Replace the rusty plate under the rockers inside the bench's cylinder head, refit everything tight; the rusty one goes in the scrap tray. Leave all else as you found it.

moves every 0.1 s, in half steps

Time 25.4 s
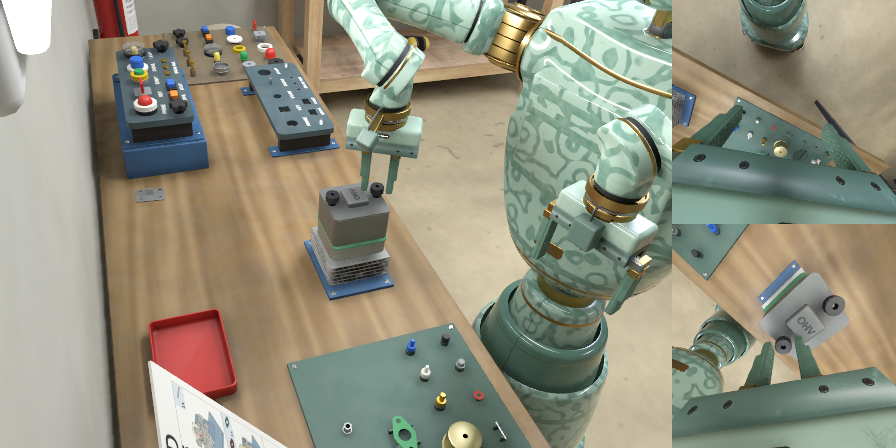C540 R525642442501600500403501526030e510583513 L589638389500600500560500420110e640566340

R503500501501614502500
R503500501501614502500e497512499
R500500500501616502500
R500498500498616501500
R500500500498616501500
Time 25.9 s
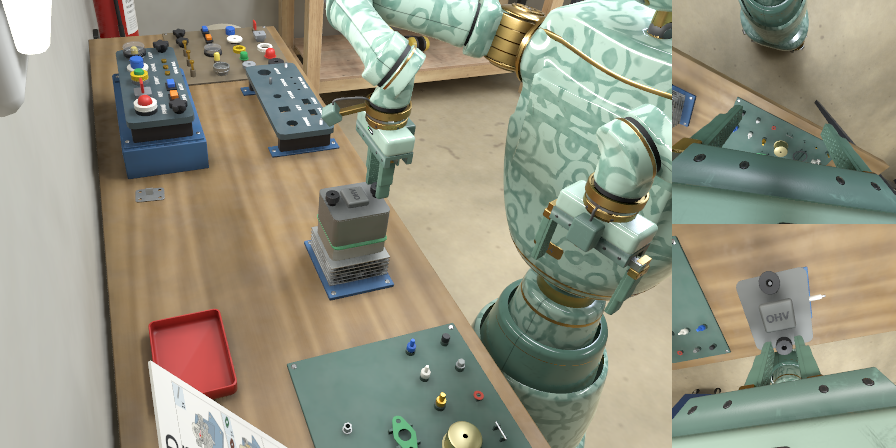C540 R525642442500600500474500597030e510587513 L589638389500600500560500420110e640566340

R501500502501614502500
R503500501501614502500e498512497
R502498499501590502500
R500500500500546500500
hold
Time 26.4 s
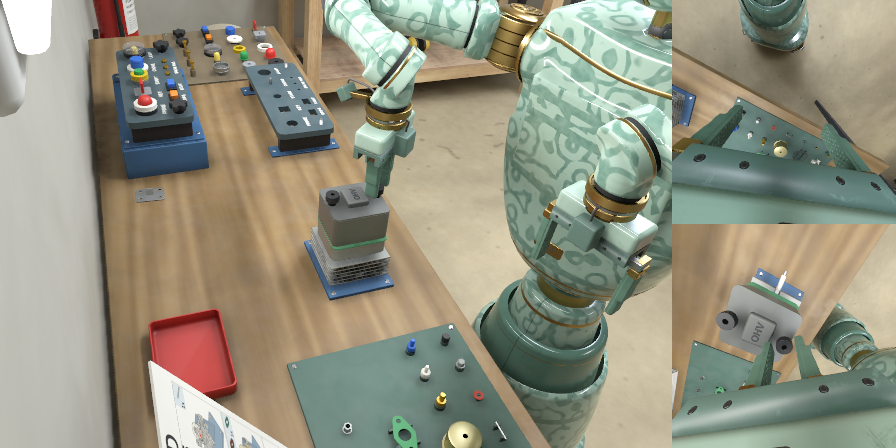C540 R525642442500600500553500585030e509591513 L589638389500600500560500420110e640566340

hold
R501498502500500500470
hold
hold
R502498499
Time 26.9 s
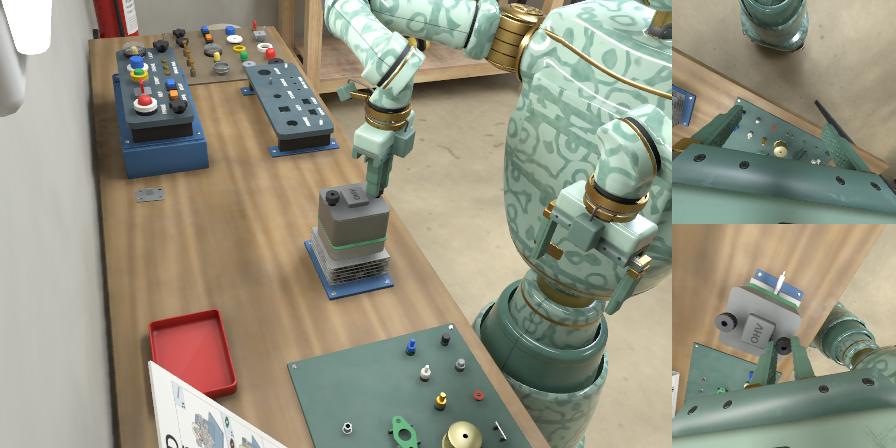C540 R525642442501600500553500585021e509591513 L589638389500600500560500420110e640566340

R502498499500474500500
R502498499500430500500
R500498500500398500500
R500498500499386498500
R501498502499384498500
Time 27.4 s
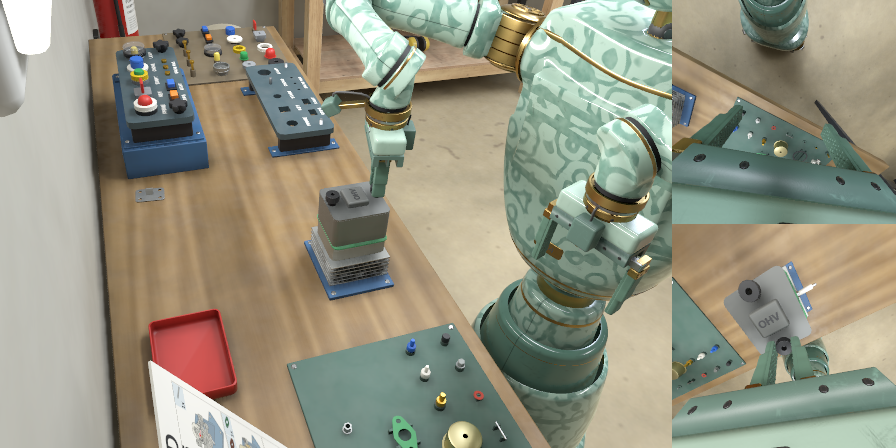C540 R525642442500600500482500598021e509588513 L589638389500600500560500420110e640566340

R501498502499386498500
R501498502499386498500
R501498502501386497500
R501498502501384497500
R501498502501384497500
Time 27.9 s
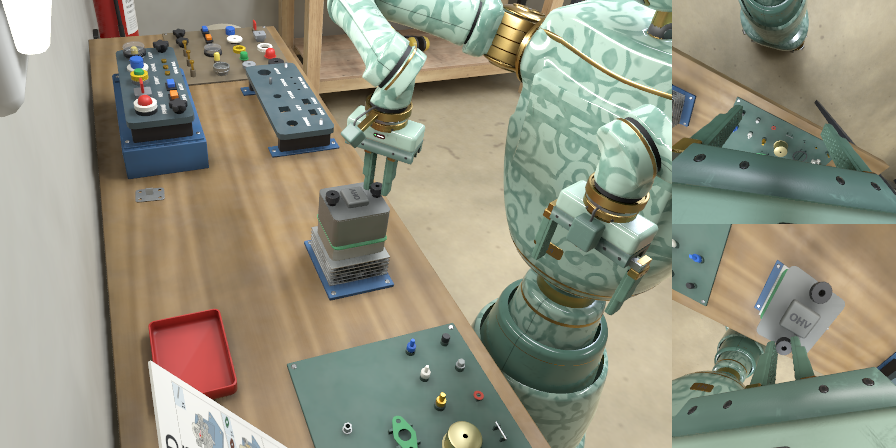C540 R525642442500600500406500535021e510584513 L589638389500600500560500420110e640566340

R501498502501384497500
R499498503501386497500e506478501
R499498503501386497500
R499498503501386497500
R499498503501384497500
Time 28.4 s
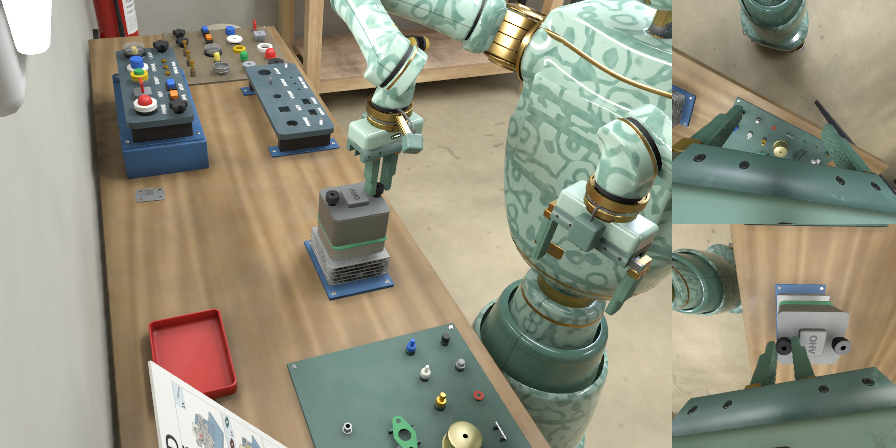C540 R525642442500600500423499437021e511580513 L589638389500600500560500420110e640566340

R499498503501384497500
R498498501502386499500
R498498501502386499500
R498498501502384499500
R498498501502384499500
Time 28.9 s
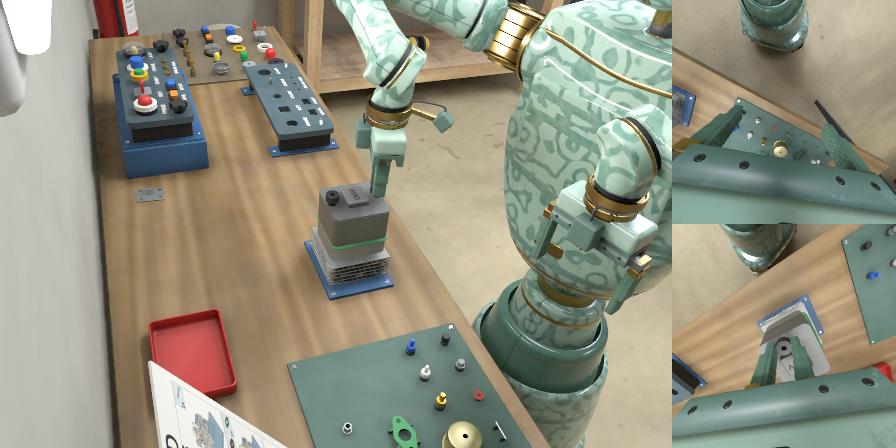C540 R525642442500600499516499401021e512577513 L589638389500600500560500420110e640566340

R498498501502386499500
R498498501502386499500
R498498501500410500500
R498498501500454500500
hold
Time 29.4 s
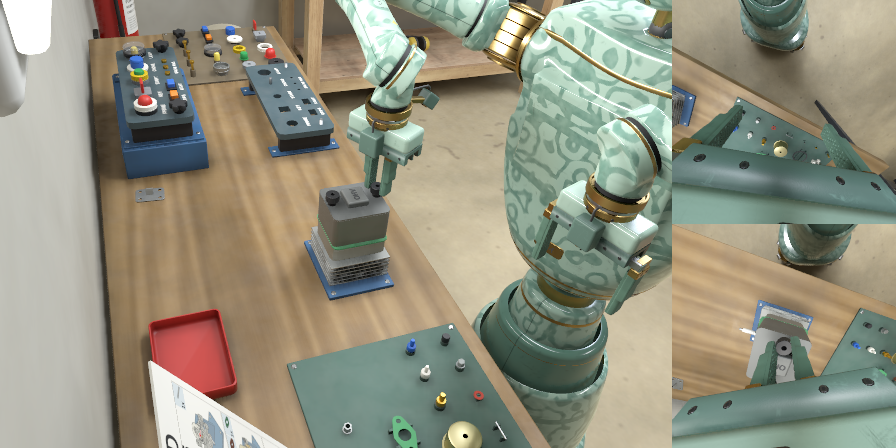C540 R525642442500600500577500437021e513575513 L589638389500600500560500420110e640566340

hold
R498498501501500502510
hold
hold
hold
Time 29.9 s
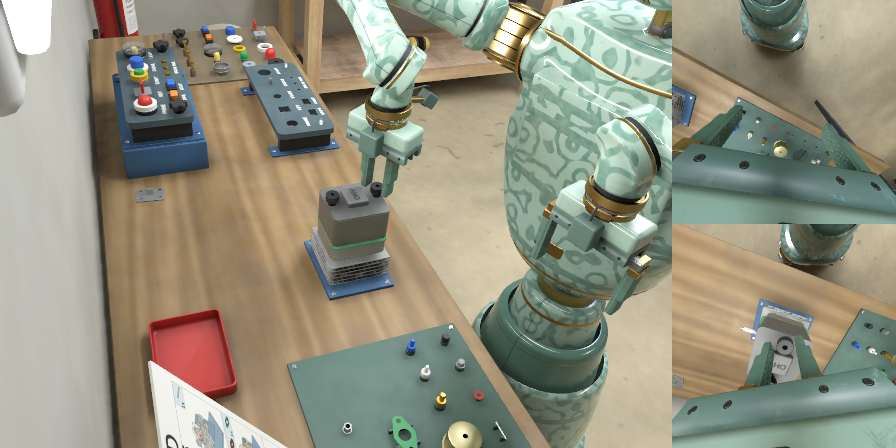C540 R525642442499600500578501437031e513575512 L589638389500600500560500420110e640566340

R502498499500508500500
R502500499500548500500
R501500502498590501500
R499500503498610501500e499504503
R501498502500614500500
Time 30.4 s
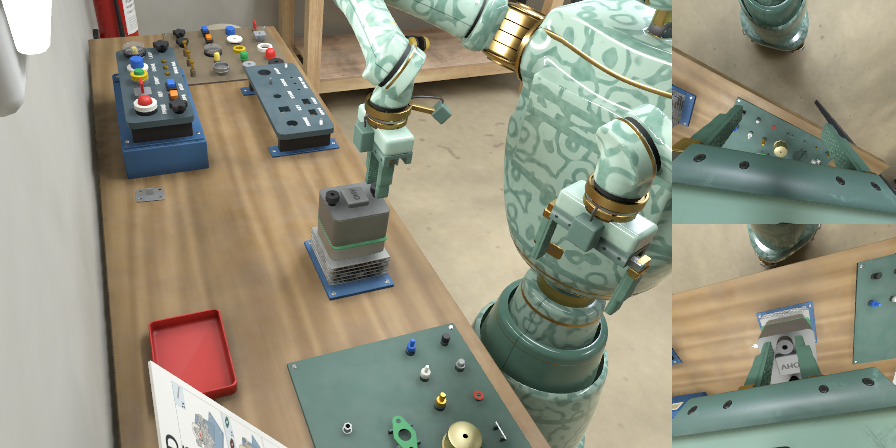C540 R525642442500600500535500406031e512576513 L589638389500600500560500420110e640566340

R502498499501614502500
R502500499501616502500
R500500500499616503500
R501500502499614503500
R501500502498614501500
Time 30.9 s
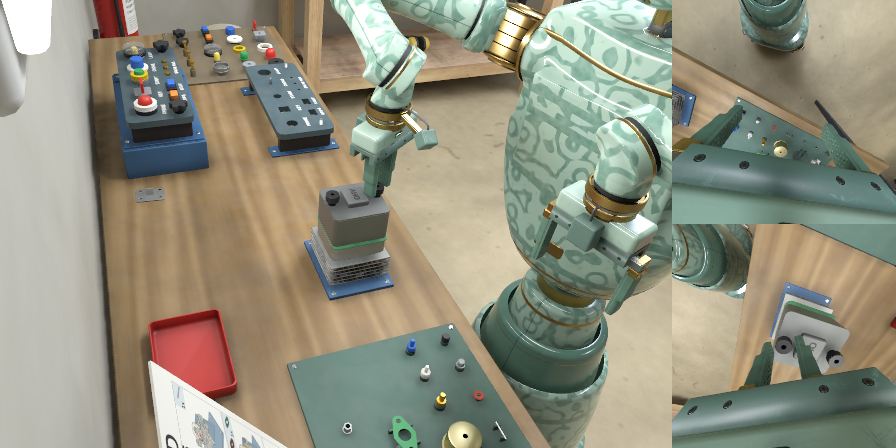C540 R525642442500600501429500429031e511579512 L589638389500600500560500420110e640566340

R500500500498616501500
R500498500501616502500
R503498501501614502500
R503500501499614503500
R501500502498616501500
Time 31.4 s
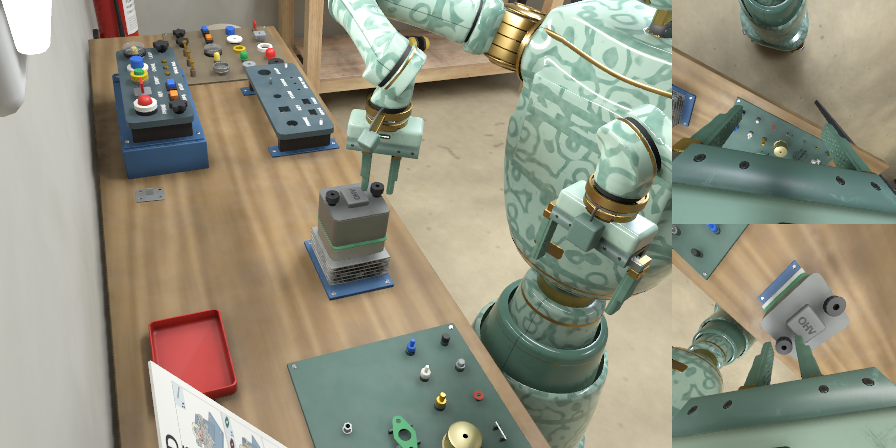C540 R525642442500600500403500526031e510583513 L589638389500600500560500420110e640566340

R500500500498616501500e498510501
R500500500501614502500
R502498499501614502500
R502500499499616503500
R501500502499616503500
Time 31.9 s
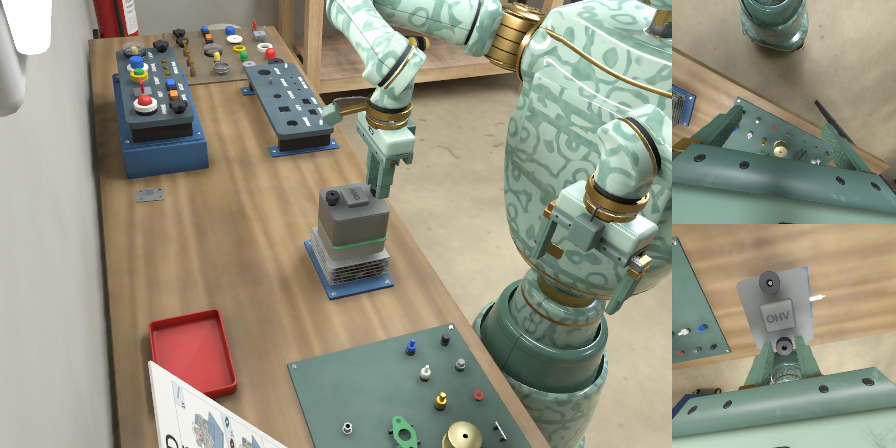C540 R525642442500600500474500597031e510586513 L589638389500600500560500420110e640566340

R501500502500614500500
R502500499500614500500
R500500500501608502500
R500498500501568502500
R501498502500526500500
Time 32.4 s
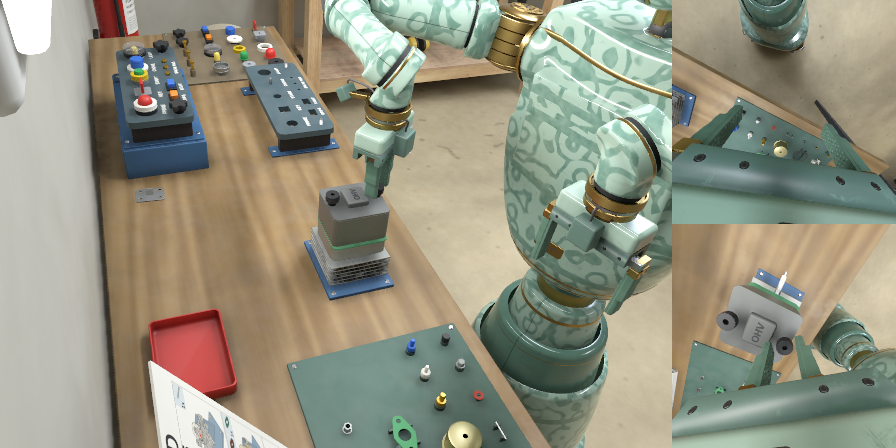C540 R525642442500600500553500585031e509591513 L589638389500600500560500420110e640566340

hold
R501500502500500500470
hold
hold
hold
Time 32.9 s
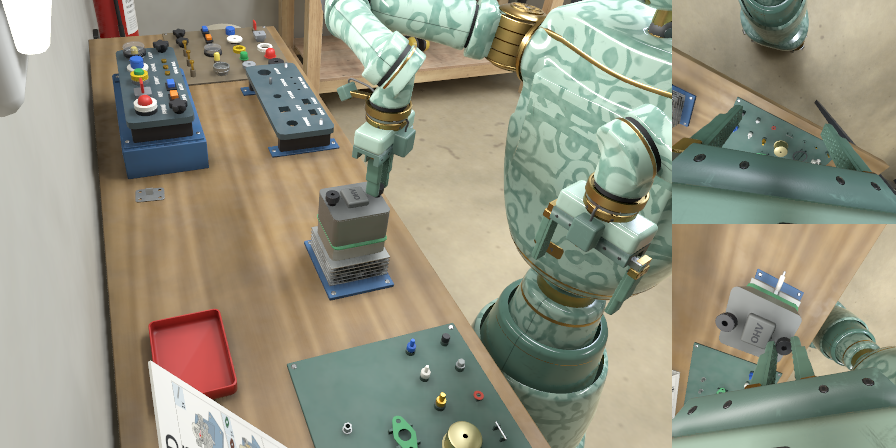C540 R525642442500600500553500585021e509591513 L589638389500600500560500420110e640566340

R502500499500492500500
R502500499500454500500
R502500499499412498500
R500500500499388498500
R501500502499384498500
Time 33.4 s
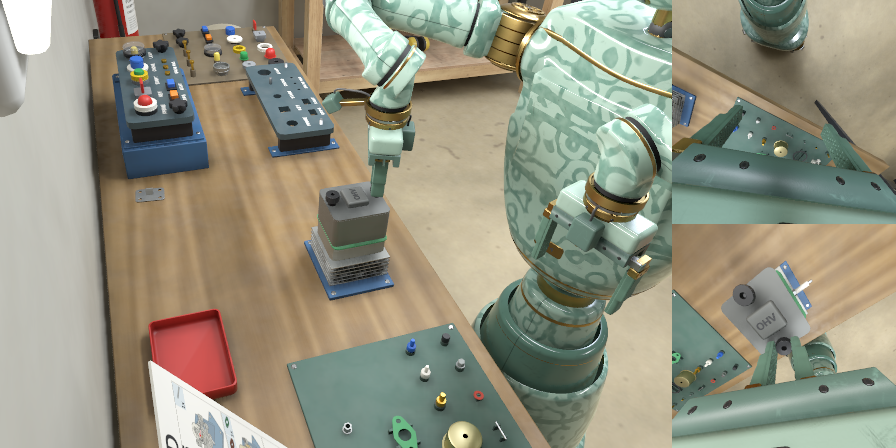C540 R525642442500600500493500600021e509589513 L589638389500600500560500420110e640566340

R501500502499386498500
R501500502501386497500e504474499
R501500502501384497500
R501500502501384497500
R501500502499386498500
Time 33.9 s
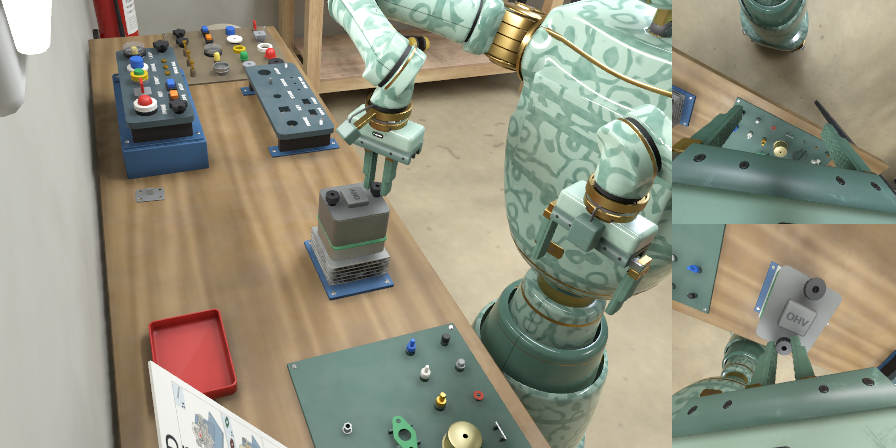C540 R525642442500600500410500544021e510583513 L589638389500600500560500420110e640566340

R501500502501386497500
R501500502501384497500
R499500503501384497500
R499500503501386497500
R499500503501386497500
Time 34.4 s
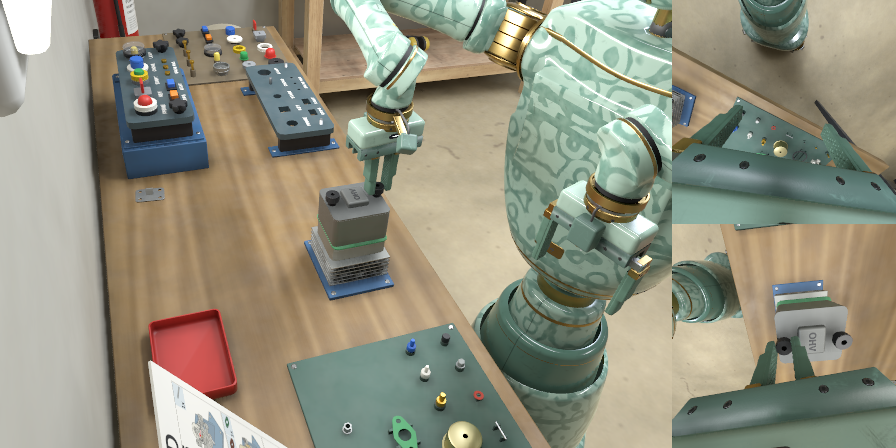C540 R525642442499600500416499445021e511580513 L589638389500600500560500420110e640566340

R499500503501384497500
R499500503501384497500
R498500501502386499500
R498498501502386499500
R498498501502384499500
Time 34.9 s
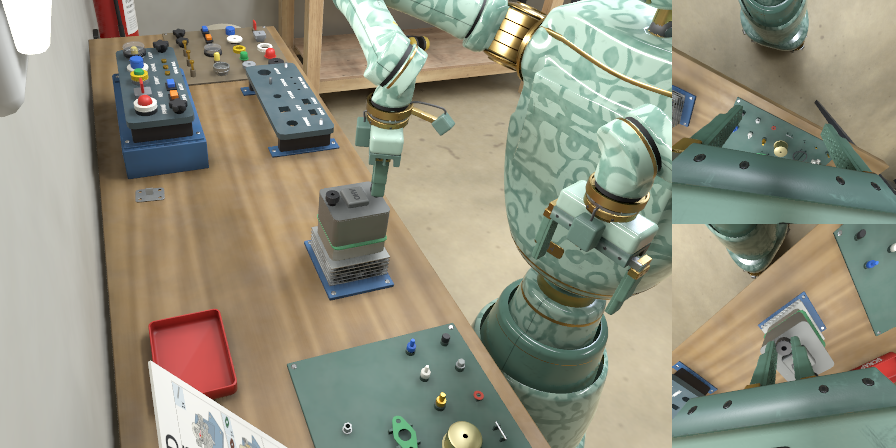C540 R525642442500600499505499400021e512577513 L589638389500600500560500420110e640566340

R498496501502384499500
R498496501502386499500
R498494501502394499500
R498496501500430500500
hold
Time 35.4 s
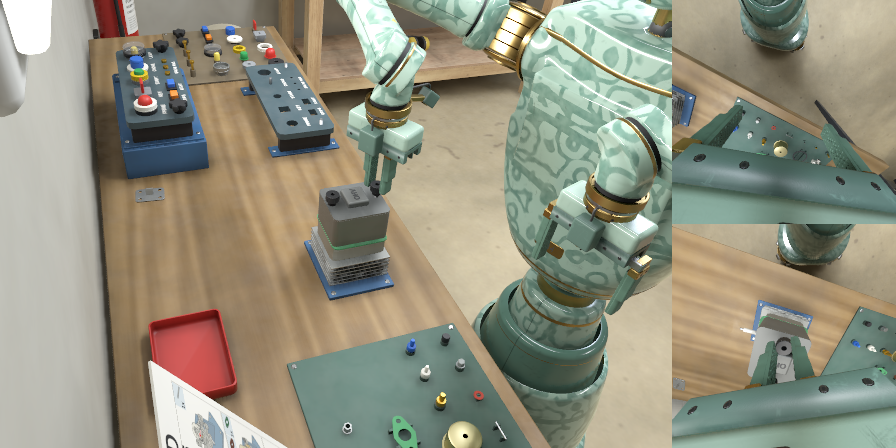C540 R525641442500600500577500436021e513575513 L589638389500600500560500420110e640566340

hold
R500498500501500502500
hold
hold
R498480501500518500500
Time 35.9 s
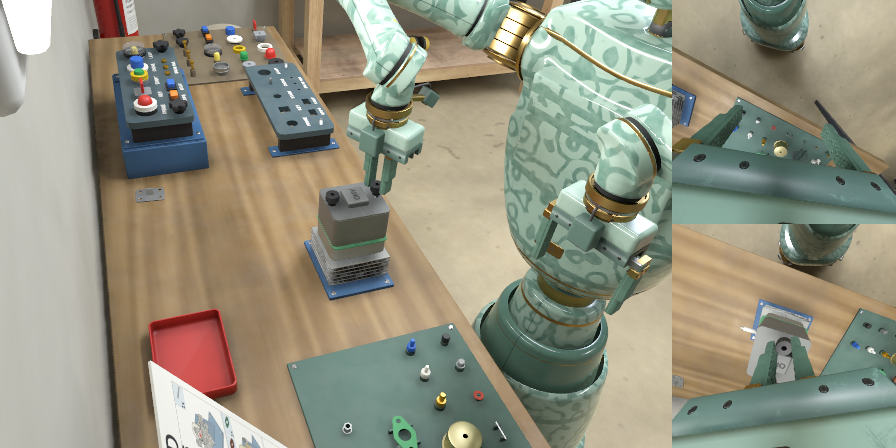C540 R525641442500600500577500436021e513574512 L589638389500600500560500420110e640566340

R492462503500540500500
R463456513499572503500
R434462524499600503500
R411476532500614500500e506500534
R399492536500616500500
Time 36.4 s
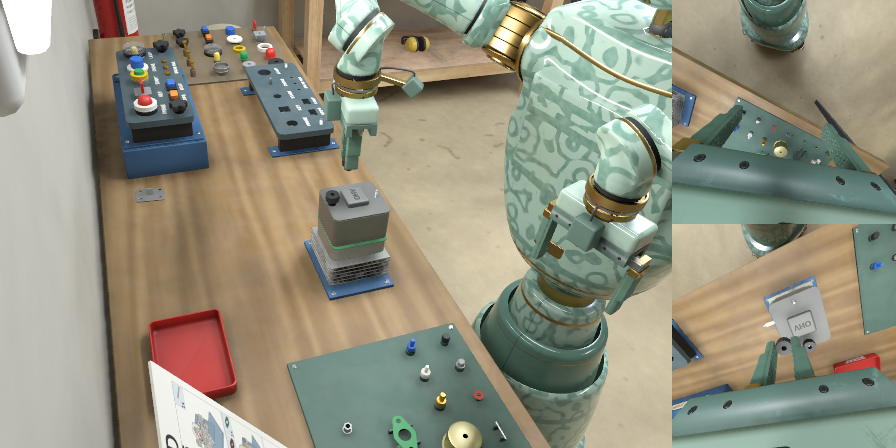C540 R510632447501600500508500400021e514573518 L589638389500600500560500420110e640566340

R394500536501616502500
R397508537502616503500
R409532534502616503500
R426562530501614504500
R448590523501614504500
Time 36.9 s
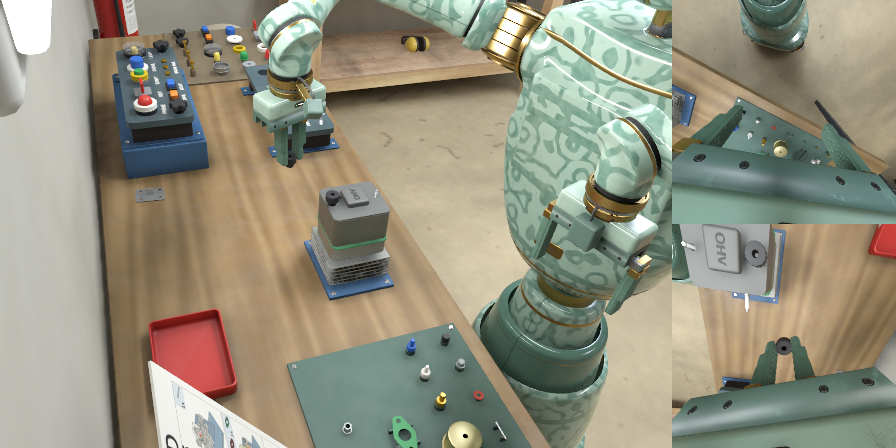C540 R487641456501600500418501443021e513579523 L589638389500600500560500420110e640566340

R468606517499616503500
R482612512499616503500
R487610509501616504500
R492608506499616503500e493554493
R497604502499608503500
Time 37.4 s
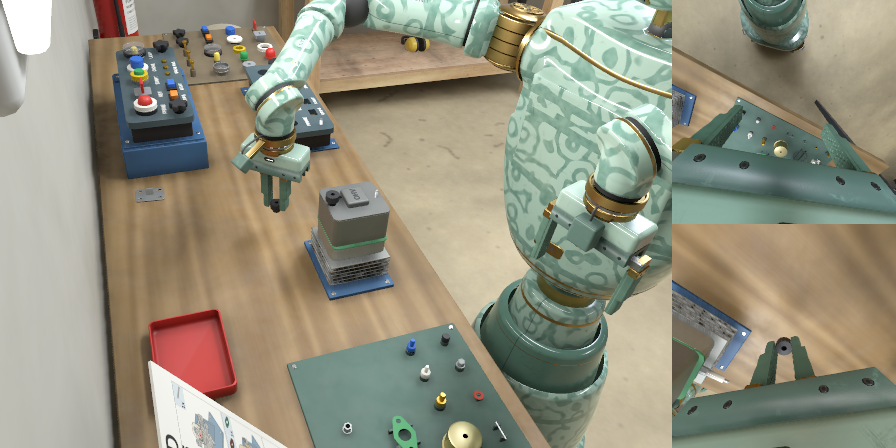C540 R481669458501600500410501544021e510595522 L589638389500600500560500420110e640566340

R501582502499572503500
R504556499498534501500
R503530498
R502516499500502500500
hold
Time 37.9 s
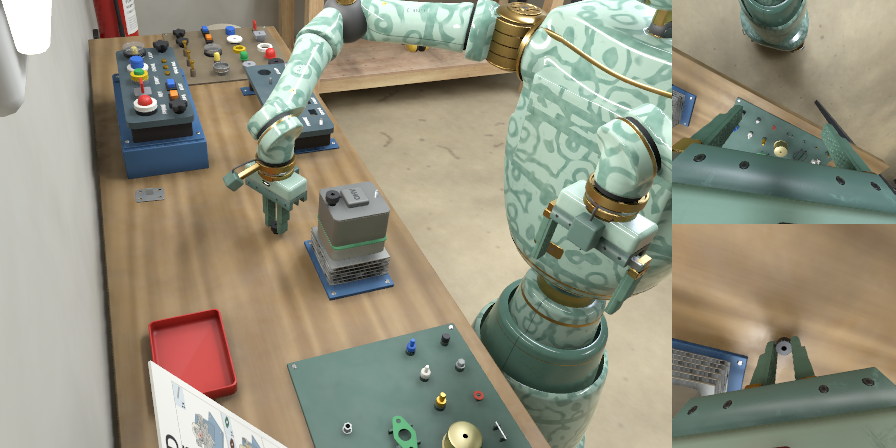C540 R482680458500600500424500565021e510602521 L589638389500600500560500420110e640566340

hold
hold
R500500500500500500500
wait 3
R501500502500500500510
hold
hold
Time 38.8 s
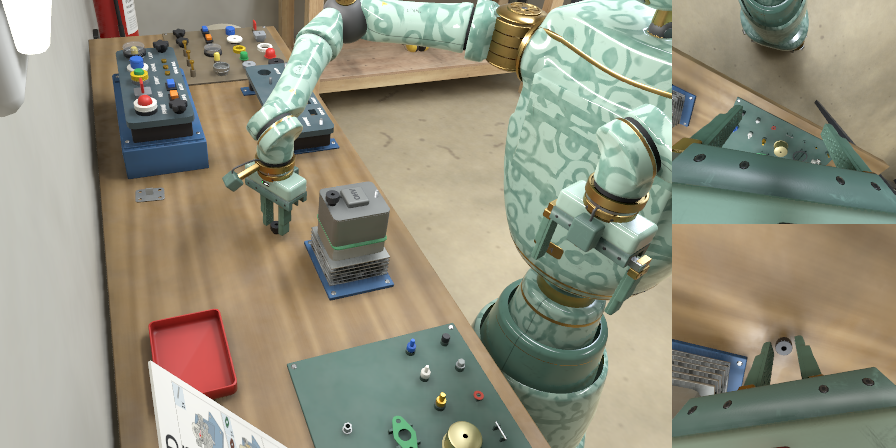C540 R481680458500600500424500565031e510602521 L589638389500600500560500420110e640566340

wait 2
R502488499500502500500
R502472499500510500500
R502444499500538500500
R503418501501574502500
R507402496501596502500
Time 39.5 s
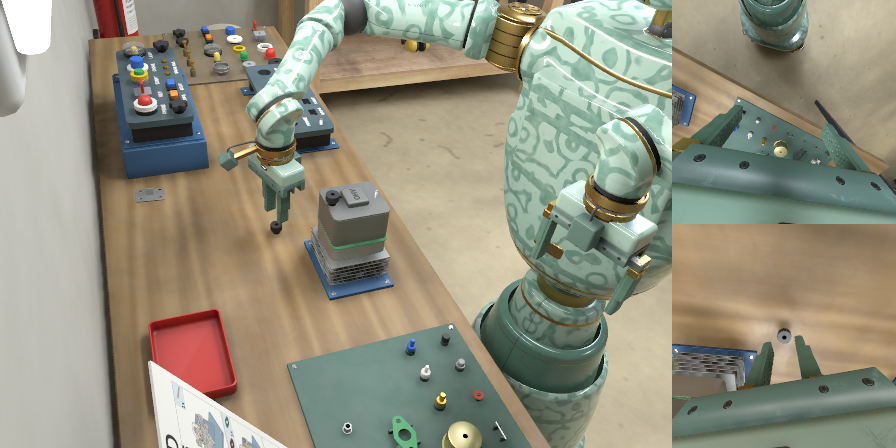C540 R482669458500600500445500583031e510598523 L589638389500600500560500420110e640566340

R512396492501602502500
R517394489500604500500
R521394488500604500500
R532404476501602502500
R546418460501602502500
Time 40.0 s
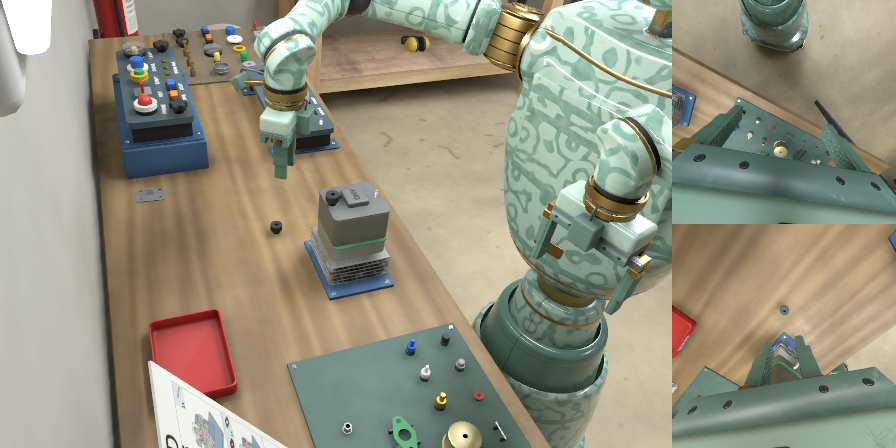C540 R487642455500600499534501594031e511589524 L589638389500600500560500420110e640566340

R561446443500604500500e495478460
R570474432500604500500
R572498431500602500500
R565508435500602500500
R547516455500598500500
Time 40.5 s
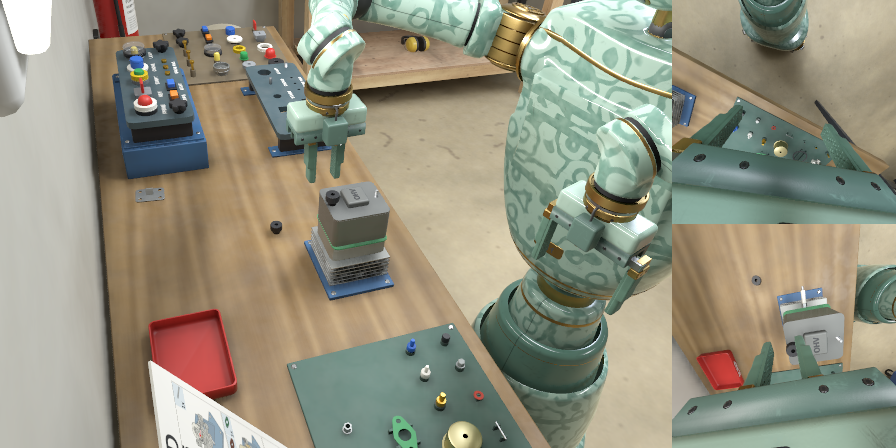C540 R504636439500600500596500529031e509588511 L589638389500600500560500420110e640566340

R523524477500588500500
R507524496500560500500
R501518502498526501500
R501514502
R502510499500500500469
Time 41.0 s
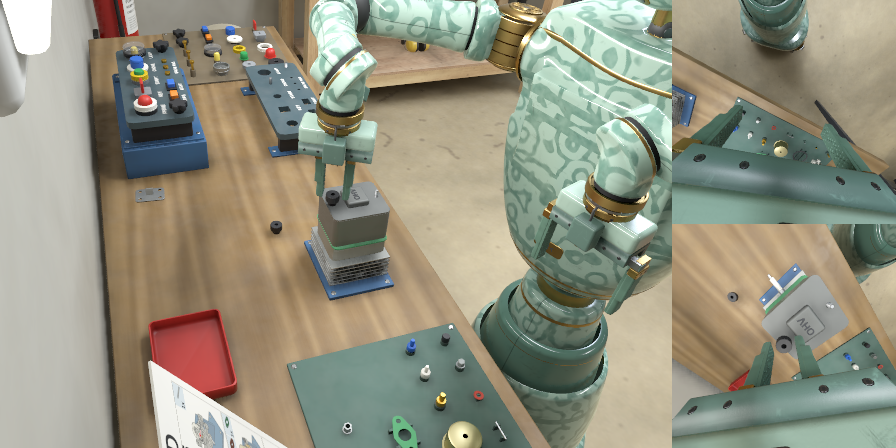C540 R507641436500600500599500485031e509593508 L589638389500600500560500420110e640566340

hold
hold
hold
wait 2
R500502500499456498500
R498502501499412498500
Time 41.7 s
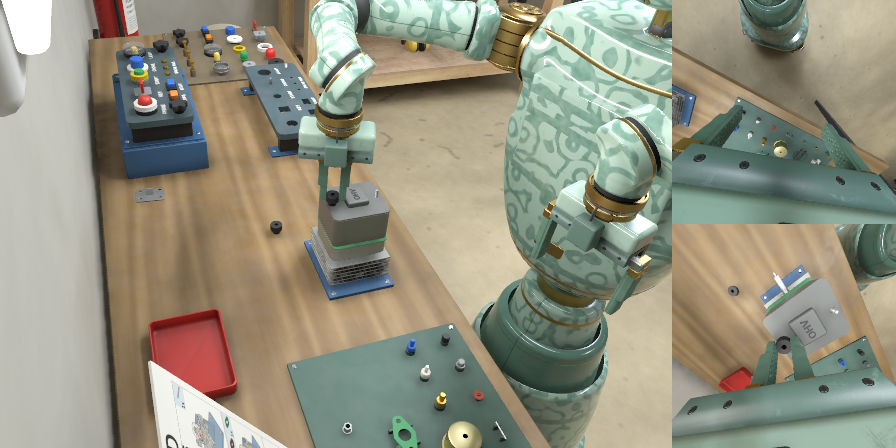C540 R507642436500600500600500505020e509592508 L589638389500600500560500420110e640566340

R498502501500392500500
R498502501502390499500
R498502501502390499500
R498502501501390497500
R497502499501390497500
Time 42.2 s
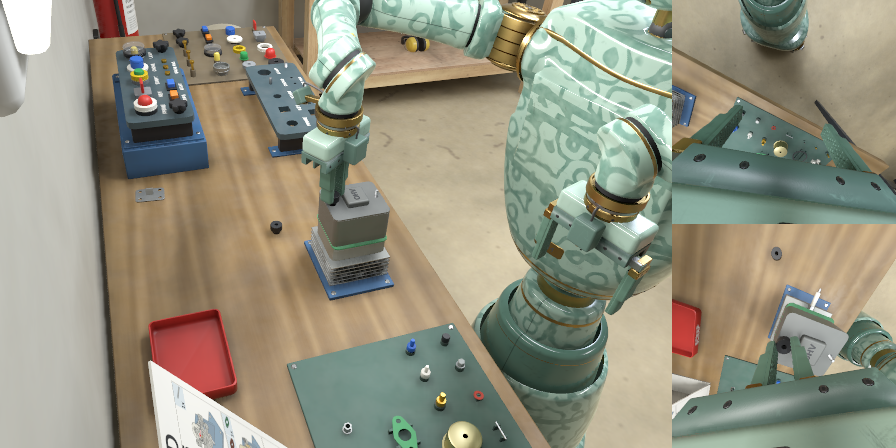C540 R507642435500600500551500586020e509588508 L589638389500600500560500420110e640566340

R497502499501390497500
R497502499500390500500
R497502499500390500500
R497502499500390500500
R497502499500392500500
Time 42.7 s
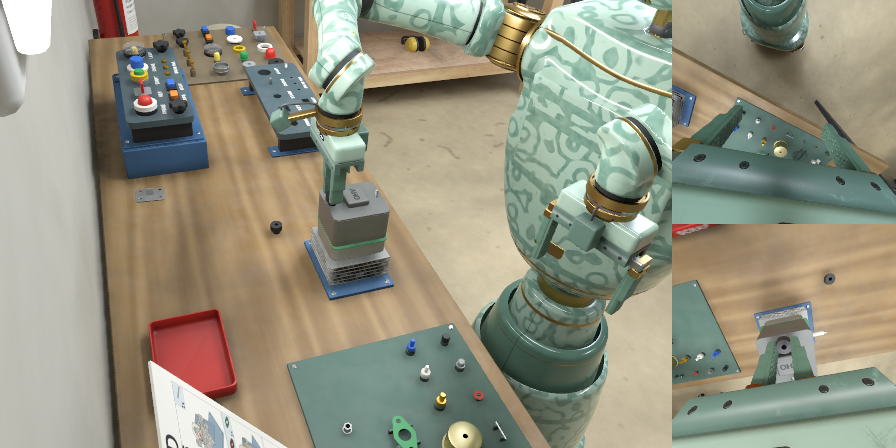C540 R507642435500600500456500590020e510585508 L589638389500600500560500420110e640566340

R497502499501392497500
R499502498501390497500
R499502498500390500500
R499500498500390500500
R499500498499390498500
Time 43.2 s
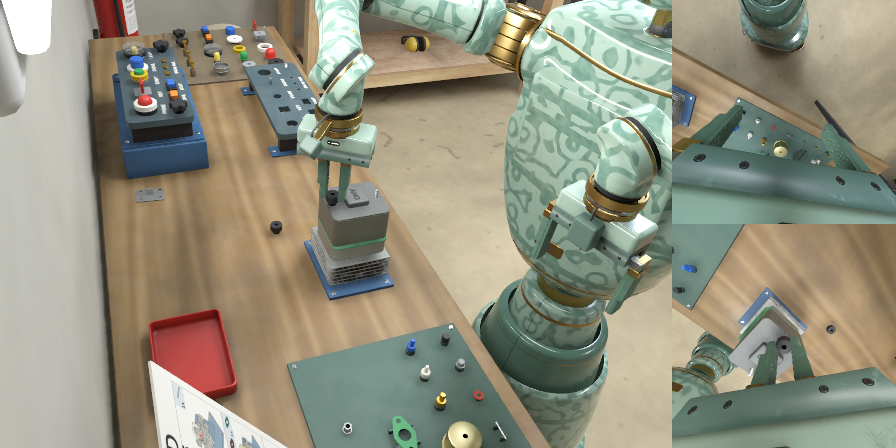C540 R507642435500600501401500513020e510582507 L589638389500600500560500420110e640566340

R499500498499390498500
R499500498499390498500
R500500500499390498500
R500500500501392497500
R500500500501392497500
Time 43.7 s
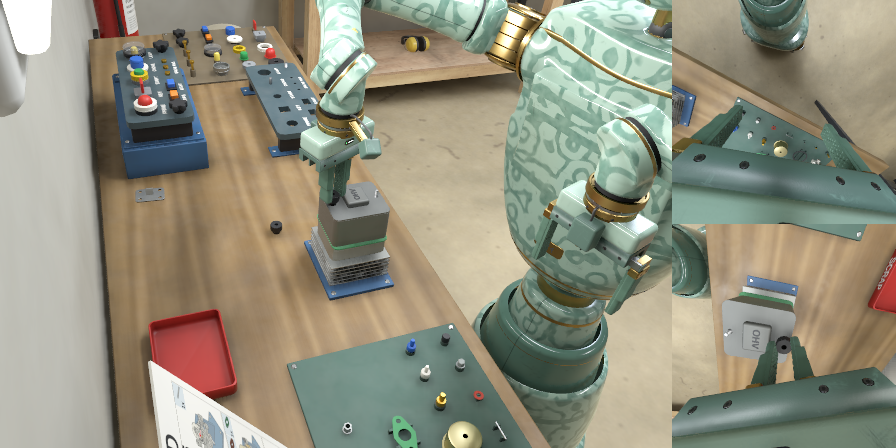C540 R507642435499600500434500425020e511579507 L589638389500600500560500420110e640566340

R500500500501390497500
R500500500501390497500
R501500502501392497500
R501500502501392497500
R501500502502392499500
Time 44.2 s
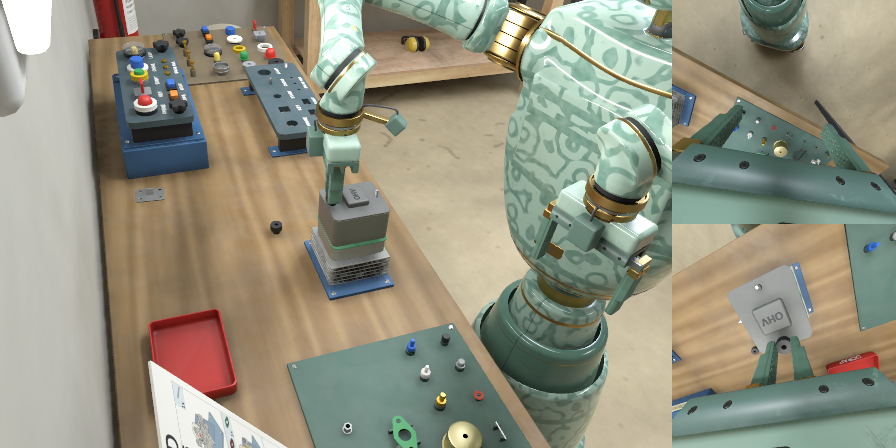C540 R507642435500600499527500404020e512577507 L589638389500600500560500420110e640566340

R501500502502398499500
R501500502502434499500
R501500502502474499500
hold
hold
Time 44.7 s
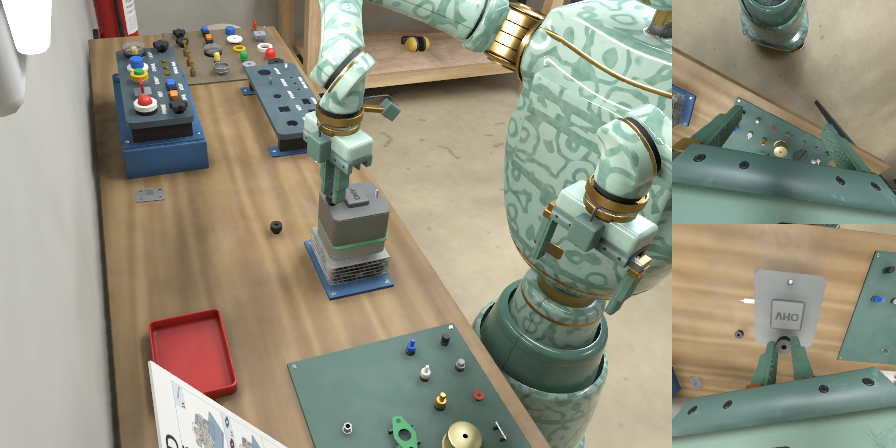C540 R507642435500600499562500421019e512576507 L589638389500600500560500420110e640566340

R501500502502500499511
hold
hold
hold
R500500500500508500500
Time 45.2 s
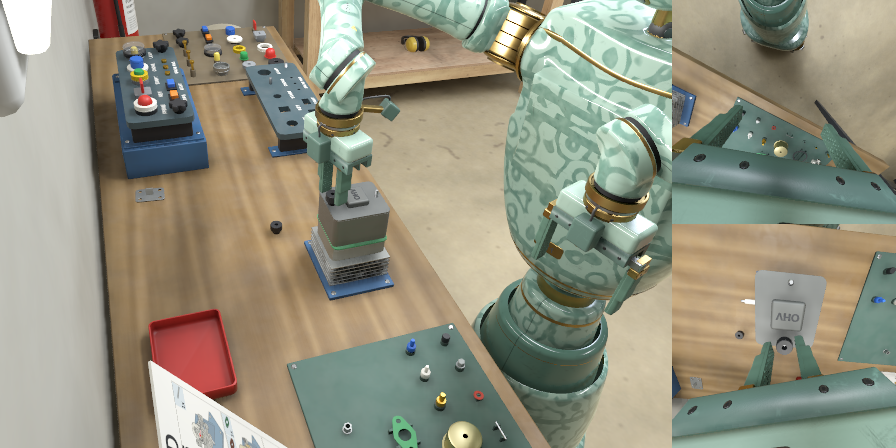C540 R507642436500600500561500421030e512576507 L589638389500600500560500420110e640566340

R500500500501548502500e501498497
R500500500499590503500
R500498500499610503500
R501498502498614501500
R501498502500616500500
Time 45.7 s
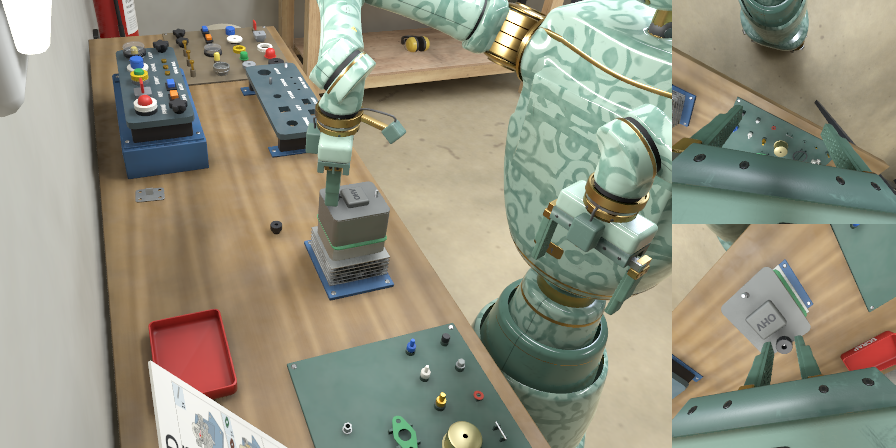C540 R507642436500600500482500402030e512577507 L589638389500600500560500420110e640566340

R501500502501616502500
R500500500499616503500
R502500499499616503500
R500498500498614501500e499504498
R500500500500614500500
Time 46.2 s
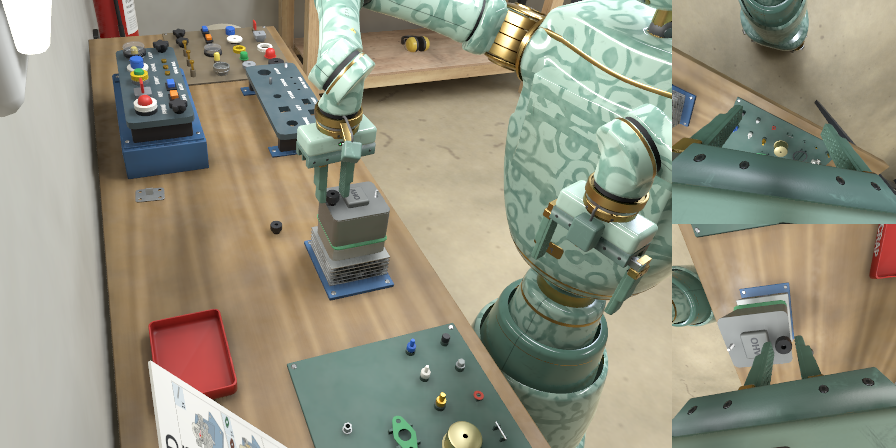C540 R506642435500600500406500466030e511579507 L589638389500600500560500420110e640566340

R500500500501616502500
R503500501499616503500
R501498502499616503500
R501498502499616503500
R500500500501616502500
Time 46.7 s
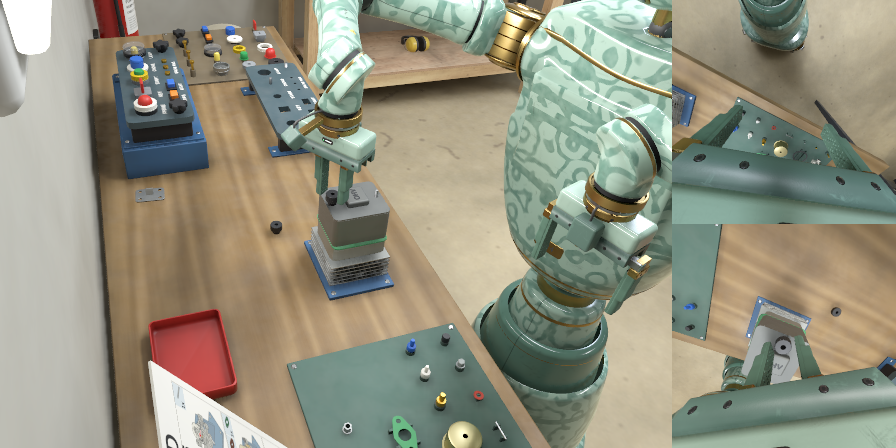C540 R507642436500600500424500565030e510582508 L589638389500600500560500420110e640566340

R502500499500614500500
R500500500498614501500
R500498500499616503500
R501500502501616502500
R502500499501616502500
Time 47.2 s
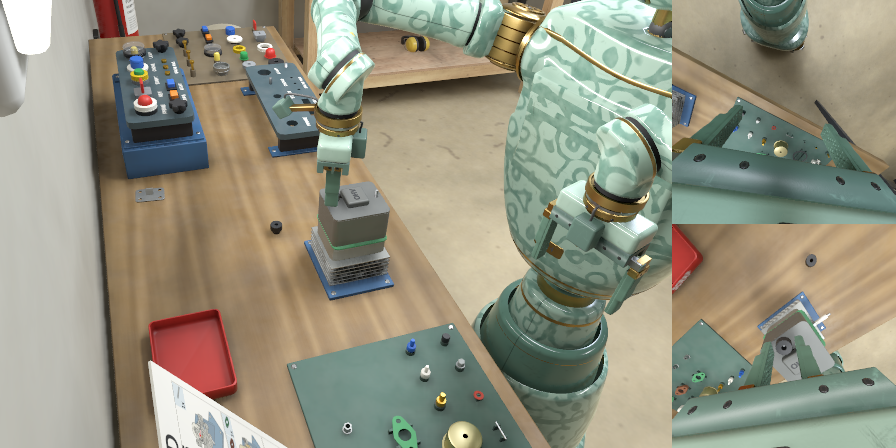C540 R506642435500600500518500598030e509586508 L589638389500600500560500420110e640566340

R502500499499614503500
R502498499499606503500
R501500502500570500500
hold
hold
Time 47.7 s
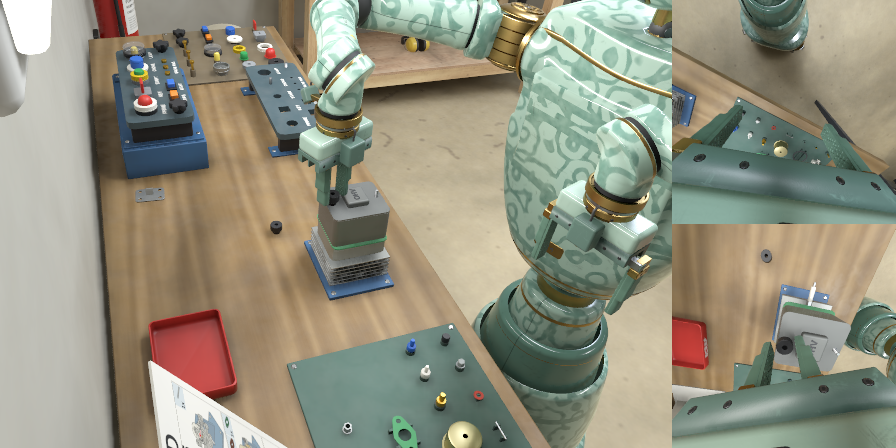C540 R506642435500600500572500570030e509589508 L589638389500600500560500420110e640566340

R501498502500500500470
hold
hold
hold
R500498500500492500500
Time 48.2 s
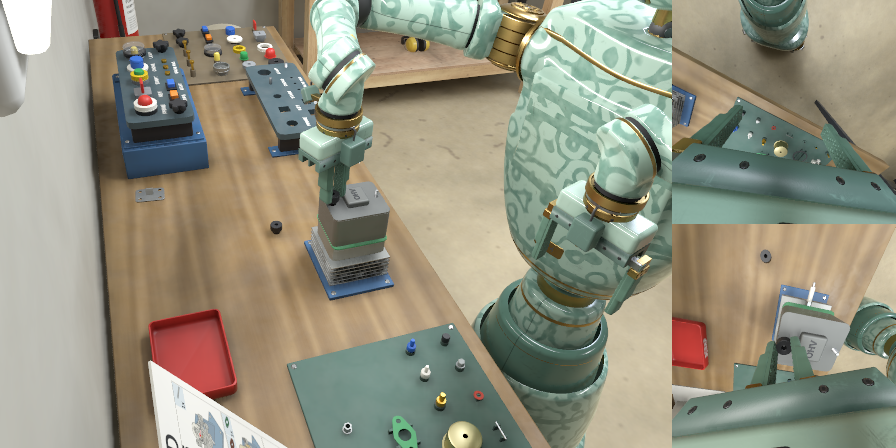C540 R507642436500600500572500570020e509589508 L589638389500600500560500420110e640566340

R500498500500452500500e502488499
R500498500500410500500
R500498500499390498500
R500498500499386498500
R500498500500384500500
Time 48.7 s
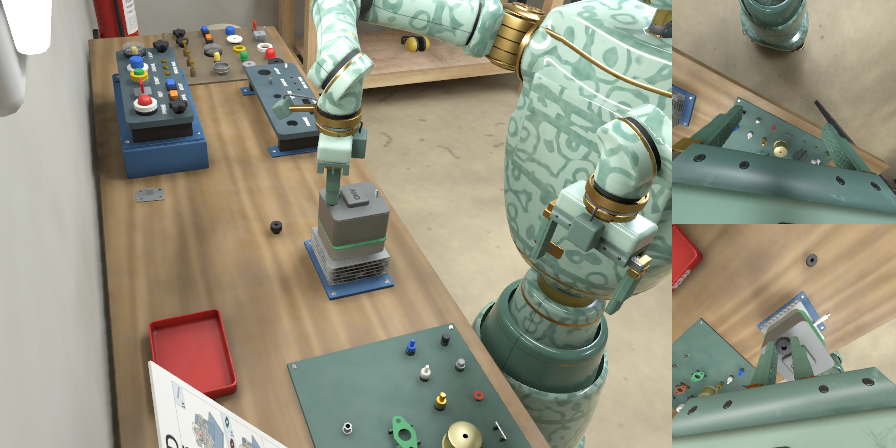C540 R507642435501600500496500600020e509586508 L589638389500600500560500420110e640566340

R500498500500384500500
R500498500500384500500
R500498500501384497500
R500498500501384497500
R500498500499386498500
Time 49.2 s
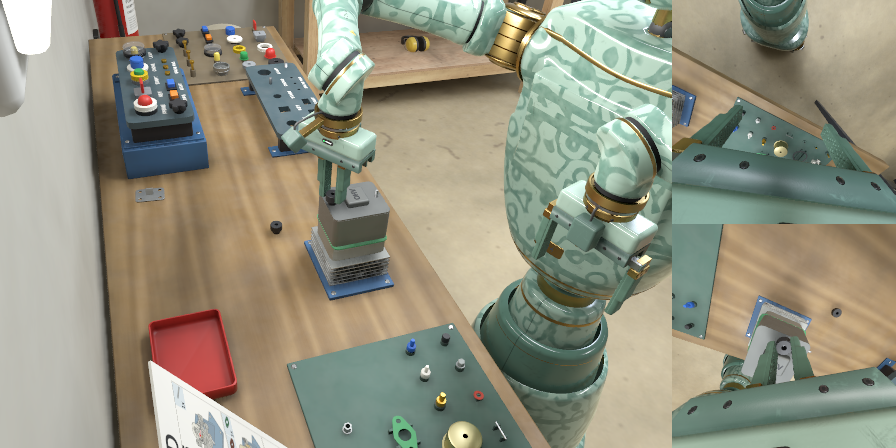C540 R507642435500600501411500546020e510583507 L589638389500600500560500420110e640566340

R498498501499386498500
R498498501499384498500
R498498501501384497500
R498498501501384497500
R498498501501384497500
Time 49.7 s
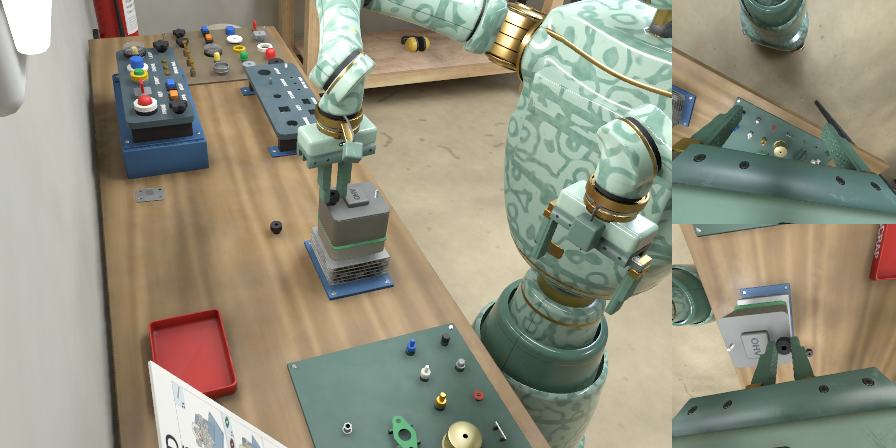C540 R507642435500600500416500446020e511580507 L589638389500600500560500420110e640566340

R498498501502384499500
R498498501502386499500
R498498501502386499500
R498498501502384499500
R498498501502384499500
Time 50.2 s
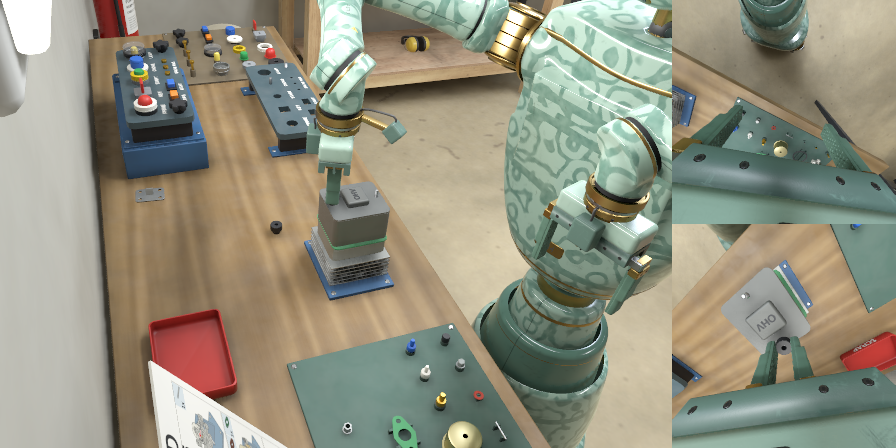C540 R507642435500600500504500400020e512577507 L589638389500600500560500420110e640566340

R498498501502384499500
R498498501502392499500
R498498501500430500500
hold
R498498501500496500500
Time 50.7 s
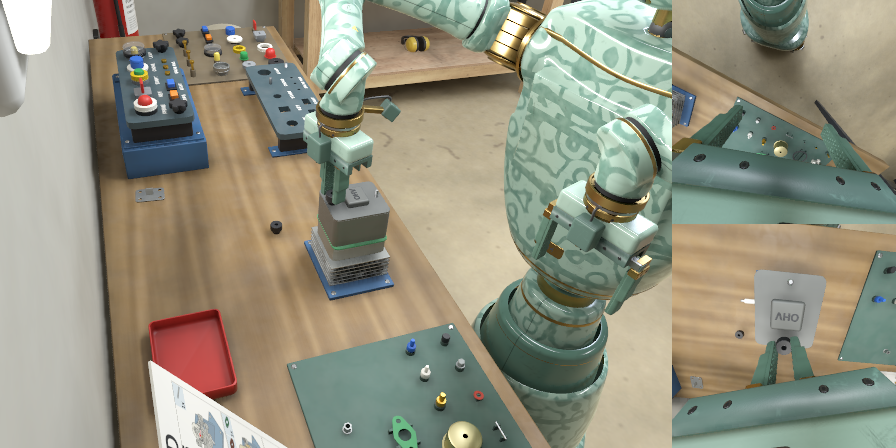C540 R507642435499600500562500421020e512576507 L589638389500600500560500420110e640566340

hold
hold
R498498501500502500511
hold
hold
hold
